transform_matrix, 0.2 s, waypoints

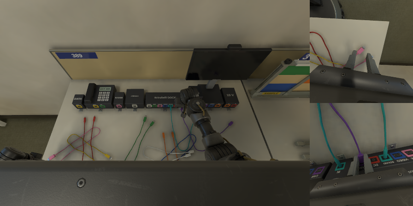R 539 -168 43, 19 0 -98, -1 100 0, 15. L 195 530 76, 0 0 -100, 17 98 0, 30. Base. Head 0 60. Camera 118 0 829, 50 0 -87, 0 -100 0
right matrix: -0.982 -0.005 0.191 0.539 -0.006 1.000 -0.001 -0.168 -0.191 -0.002 -0.982 0.043; gripper: 0.015
left matrix: -0.985 0.175 -0.004 0.195 0.175 0.985 0.000 0.530 0.004 0.000 -1.000 0.076; gripper: 0.030
base: 0.000 0.000 0.000
head: 0.001 1.046

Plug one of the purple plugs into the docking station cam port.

right matrix: -0.983 -0.016 0.183 0.536 -0.015 1.000 0.009 -0.168 -0.183 0.007 -0.983 0.043; gripper: 0.020
left matrix: -0.985 0.175 0.004 0.196 0.175 0.985 0.001 0.530 -0.004 0.001 -1.000 0.076
head: 0.000 1.044
